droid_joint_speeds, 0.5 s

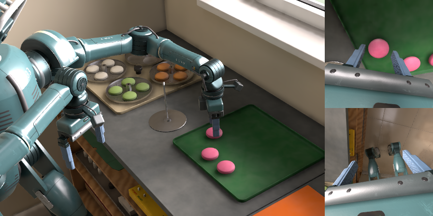R joints 100 16 -78 107 -76 101 -87, 353 0 994, 0 0 -100, 0 -100 0, 110. L joints 61 69 -64 83 -100 86 49, 463 468 801, 0 0 -100, 61 -79 1, 64. Torso joints 309. Base. Camera 1168 -748 1824, -50 67 -55, 83 55 -9

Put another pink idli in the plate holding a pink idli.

[0.00, 0.00, 0.00, 0.00, 0.00, 0.00, 0.00, 0.00, -0.04, -0.01, -0.01, -0.02, -0.01, -0.06, -0.01, 0.42, 0.000, 0.000, 0.000, 0.000]
